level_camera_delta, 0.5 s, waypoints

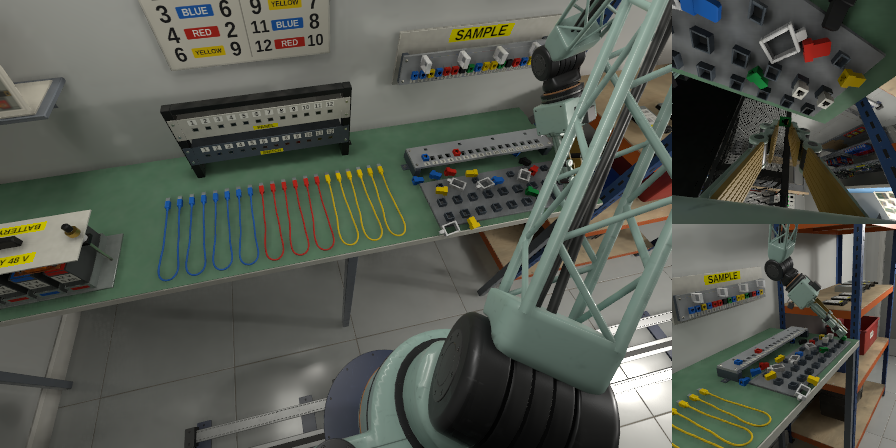R 673 647 558, 36 73 -58, 86 -2 52, 20. Base. Camera 1579, 0 84 55, 100 0 0

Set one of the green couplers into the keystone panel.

R431477567517453542492 B500500500
